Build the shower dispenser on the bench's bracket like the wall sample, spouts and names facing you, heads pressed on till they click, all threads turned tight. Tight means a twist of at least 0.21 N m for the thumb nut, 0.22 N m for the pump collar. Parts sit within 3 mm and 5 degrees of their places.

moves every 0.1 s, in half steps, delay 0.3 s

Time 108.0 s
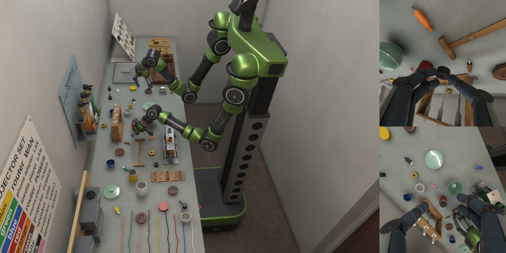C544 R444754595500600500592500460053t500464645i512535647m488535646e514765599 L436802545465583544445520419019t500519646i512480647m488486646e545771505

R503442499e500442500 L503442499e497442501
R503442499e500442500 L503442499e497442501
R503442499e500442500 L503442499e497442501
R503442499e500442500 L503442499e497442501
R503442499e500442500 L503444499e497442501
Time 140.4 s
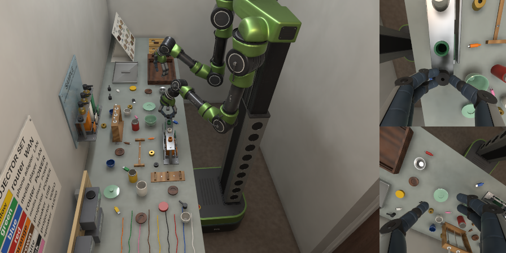C544 R467756636499600500567500425053t500464645i512535647m488535646e555739606 L484787565505600498402506520017t500519643i512485645m488486645e560738502

L499498497502426501500t500502500i500498500m500498500
L499498497500388500500
L501498498499370502500
L501498498499364502500
L501498498498360504500t500499500
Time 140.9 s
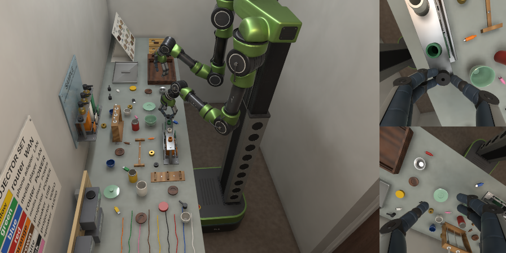C544 R467756636499600500567500425053t500464645i512535647m488535646e555739606 L484787564505600499401505512024t500523643i512482646m488482646e560738502

L501498498498360504500t500498500
L501496498499366502500t500500502i500502501m500499501
L501496498497402501500t500503502i500499500
L501498498497450501500t500492498i500508497m500509497
L503498499498518499500t500479491i500517493m500519493
